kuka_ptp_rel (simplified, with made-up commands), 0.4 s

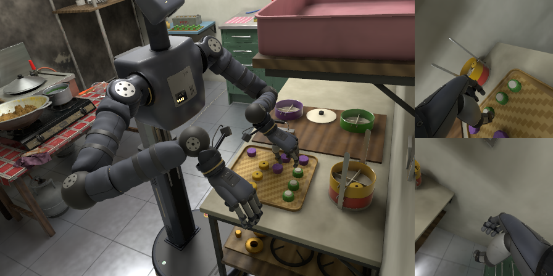R joints 54 62 -45 116 -126 81 -136, 539 -295 245, 0 0 -100, 100 0 0, 47, tips 15 16 124, 21 78 125, 4 79 125, -12 79 122, -28 81 109. L joints 37 28 -61 120 7 -97 58, 483 94 104, 8 14 -99, -100 3 -7, 26, tips 15 -18 124, 15 -75 125, 7 -43 74, -10 -41 66, -22 -39 60. Torso joints 779. Base. Camera 858 -731 833, -56 62 -55, 79 60 -14

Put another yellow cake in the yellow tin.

R: PTP_REL {A1 -0.10, A2 0.02, A3 -0.02, A4 -0.04, A5 -0.05, A6 -0.12, A7 -0.01}
R: GRIP(47.7)
L: PTP_REL {A1 -2.45, A2 0.60, A3 -11.90, A4 6.77, A5 -7.02, A6 -2.63, A7 -5.86}
